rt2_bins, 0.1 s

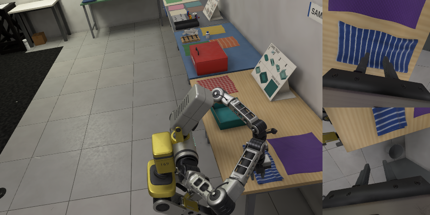R 366 -278 963, 9 0 -100, 100 -3 9, 36. L 473 -67 871, 14 0 -99, -3 -100 0, 39. Base. Camera 12 -1025 2006, -4 80 -59, 99 -7 -15

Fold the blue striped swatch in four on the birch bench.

0 128 128 128 128 128 128 171 128 128 125 128 128 128 166 128 128 128
